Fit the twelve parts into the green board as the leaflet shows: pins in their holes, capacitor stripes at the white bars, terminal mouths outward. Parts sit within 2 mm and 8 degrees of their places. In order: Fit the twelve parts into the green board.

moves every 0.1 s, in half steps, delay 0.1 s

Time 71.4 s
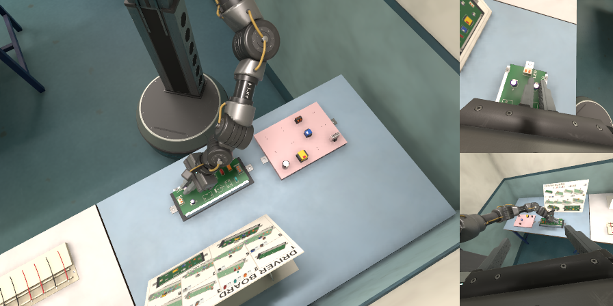C569 R390605397568556453438509422110e298523446 L444741313441574468452500588011e503662389

L502504501
L502506501
L500508500
L500506500
L500504500
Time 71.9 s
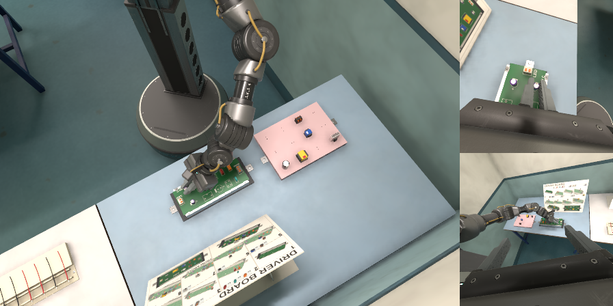C569 R390605397568556453438509422110e298523445 L444742313441574468452500588011e502663389

L500504500
L500506500
L500504500
L500502500
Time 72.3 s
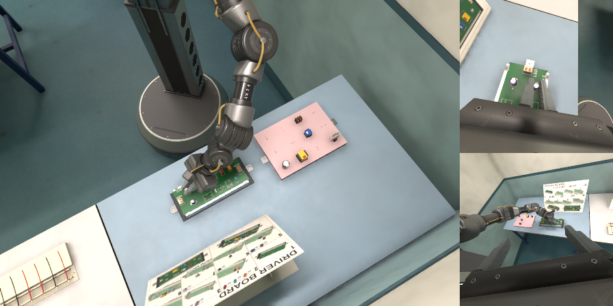C569 R390605397568556453438509422110e298523445 L444743313441574468452500588011e502663389

hold
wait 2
L500502500
L500504500500502500510
L500502500500502500506
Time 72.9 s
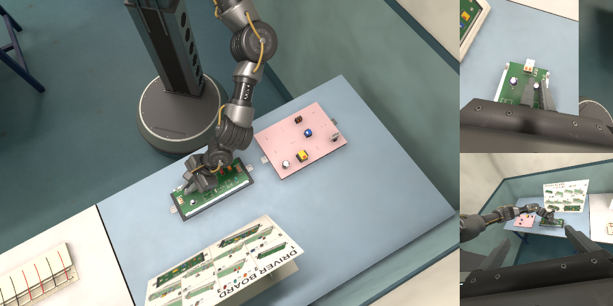C569 R390605397568556453438509422110e298523445 L444744313441574468452500588011e501663389

hold
hold
L499496502
L504476505500496500500
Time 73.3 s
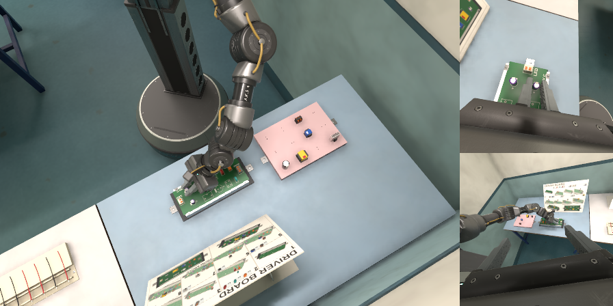C569 R390605397568556453438509422110e298523445 L444744313441574469453500588017e501663388

L515460510500492500500
L543466525500480500500
L568480542500468500519e576500578
L582492554500462500500e578500591
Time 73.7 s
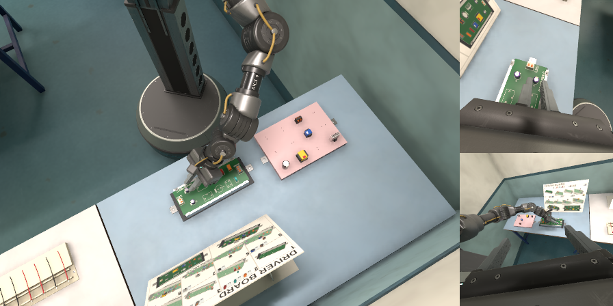C569 R389605396568556453438509422110e298523445 L450738317445575463444500583017e509662394

L587498554500462500500
L586500551500460500500
L583500549500460500500
L583502552500460500500
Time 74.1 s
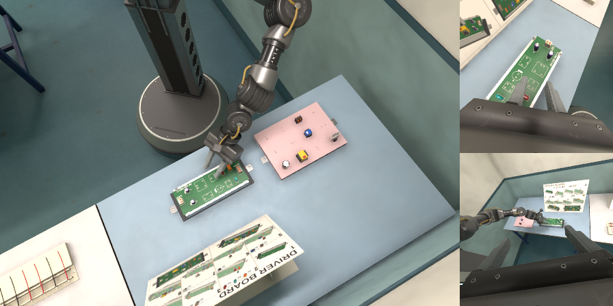C569 R390604397568556453438509422110e298523446 L468737328458575449423500563036e524660412

L583502552499462502500
L585502553500462500500
L587500554500460500500
L585500553498460499500
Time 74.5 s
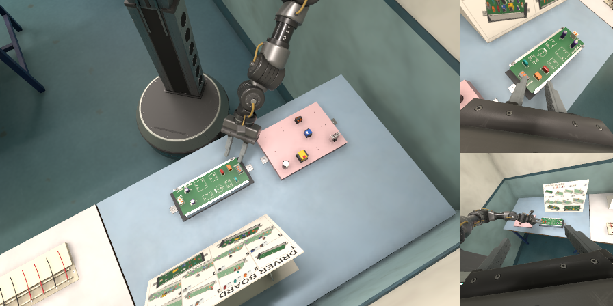C569 R390605397568556453438509422110e298523445 L486737339474575439408500539036e534654425

L583502552498462499500e524474553
L583502552500462500500e521476549
L583502552500460500500
L585500553501460498500
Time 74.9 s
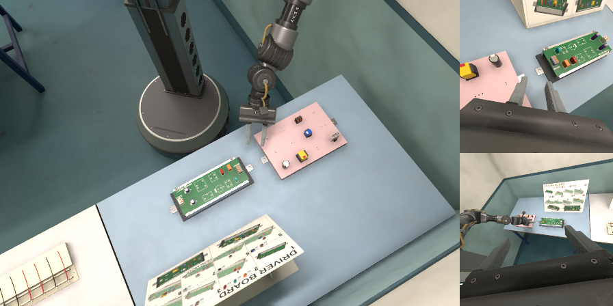C569 R390605397568556453438509422110e298523445 L504737350492575434401499511036e540647436

L585500553501460498500
L584502555500460500500
L582502554498460499500
L581502551499462497500
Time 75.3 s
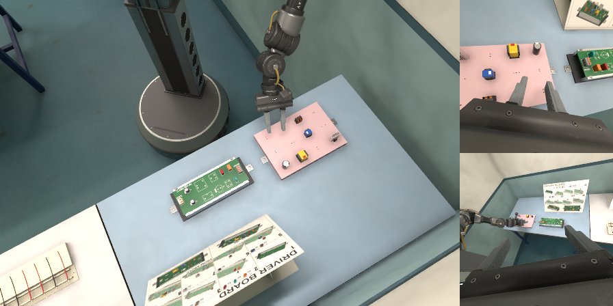C569 R390605397568556453438509422110e298523446 L522737362511575435402499482036e544641443

L577506550501464498500
L570514543500468500500
L558524536500472500500
L540534527500482500500
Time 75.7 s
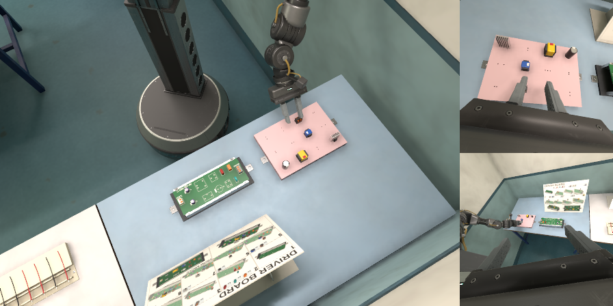C569 R390605397568556453438509422110e298523446 L537739372527575439409500459036e545638449

L519540514501490498500
L507536504
L500524500
L497514501
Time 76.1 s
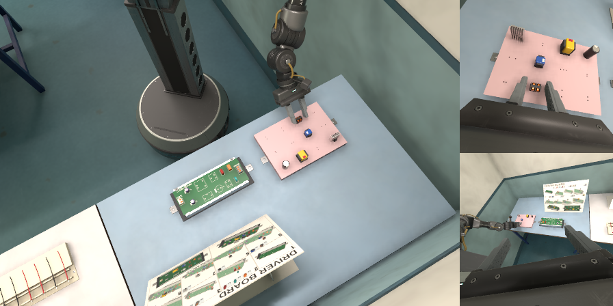C569 R390605397568556453438509422110e298523446 L541746374532575442412500452036e542645452

hold
hold
hold
L500498500500500500464
hold
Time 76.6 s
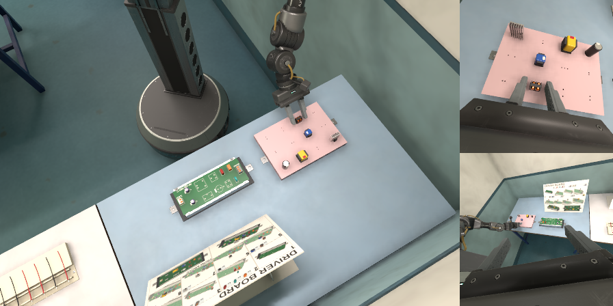C569 R390605397568556453438509422110e298523446 L541748374532575442412500453036e541647452

L500500500
hold
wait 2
L499494502
L499482502
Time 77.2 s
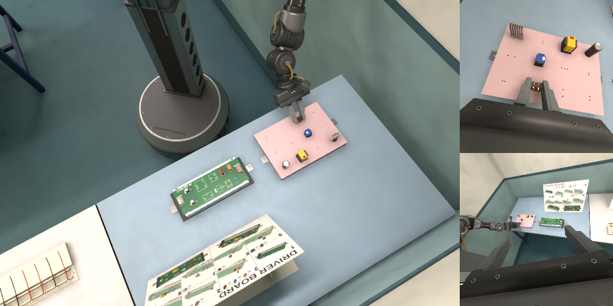C569 R390605397568556453438509422110e298523446 L541747374532575442412500453021e541647452

L494464494500504500500
L485450486500510500500
L474450477500520500500
L461458464500528500500
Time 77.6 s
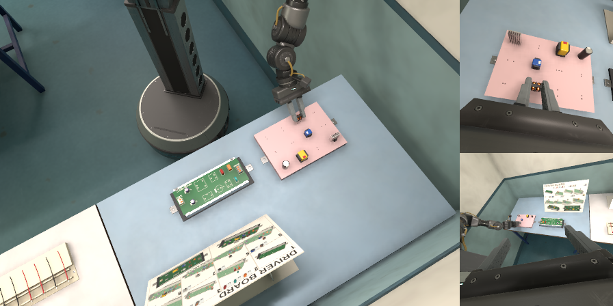C569 R390605397568556453438509422110e298523446 L540741373530575441410500456021e544640450

L452470456500534500500
L447484453500536500500
L447494453499538502500
L447498453499538502500
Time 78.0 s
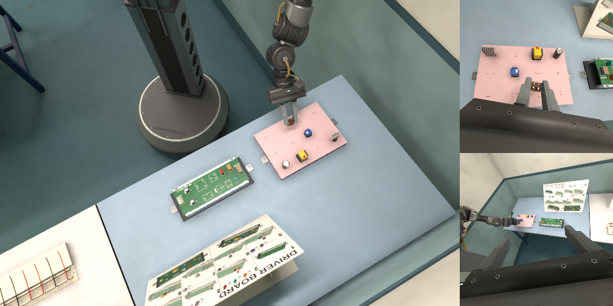C569 R390605397568556453438509422110e298523446 L530734365516575436403501477021e546634443

L444500453500538500500
L444500453502538501500
L446500454502538501500
L447498453500538500500
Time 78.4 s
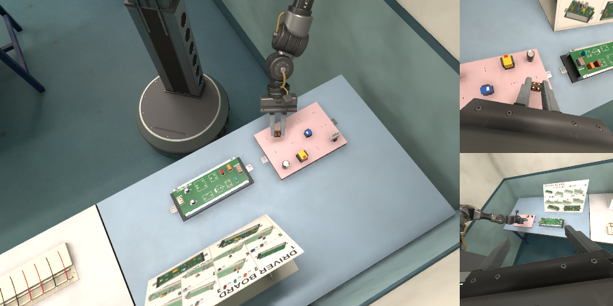C569 R390605397568556453438509422110e298523446 L519734355497575434400500505021e545636437

L446498454500540500500
L446498454500540500500
L446498454502538501500
L444498453502538501500
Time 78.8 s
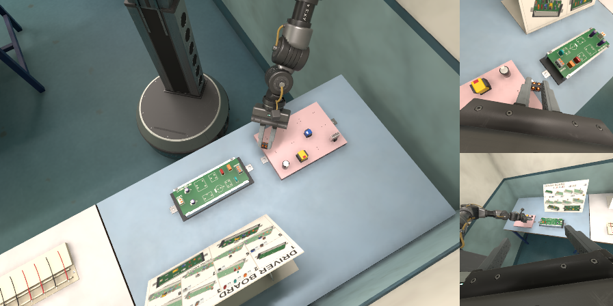C569 R390605397568556453438509422110e298523446 L507734345479575437406501533021e543640431

L446498454500538500500
L448500456500538500500
L448500456500538500500
L446500454500538500500
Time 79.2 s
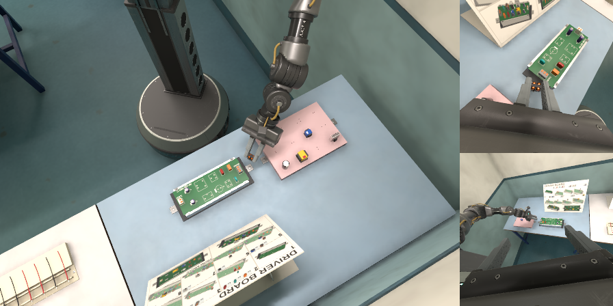C569 R390605397568556453438509422110e298523446 L496734335462575446418500558021e538646422

L448500456500536500500
L450502459502534501500
L453504461502532501500
L458506465500530500500
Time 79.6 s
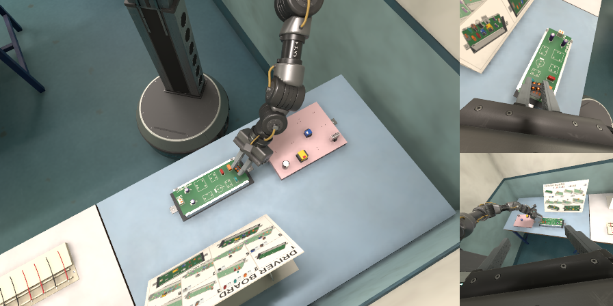C569 R390605397568556453438509422110e298523446 L485735325449575458437500577021e529651409

L469512474501524498500
L478520482501516498500
L487524490500508500500
L495522497
